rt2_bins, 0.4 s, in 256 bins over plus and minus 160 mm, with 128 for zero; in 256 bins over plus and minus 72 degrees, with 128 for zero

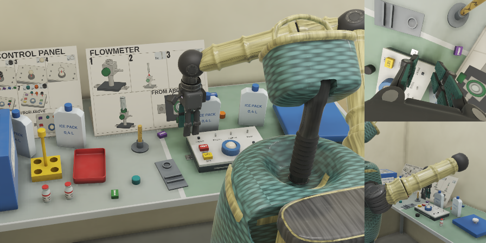R 685 20 99, -1 0 -100, 100 3 -1, 42. Camera -678 508 1109, 78 -27 -57, -30 -95 4

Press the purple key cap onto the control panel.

0 162 150 121 127 125 190 149
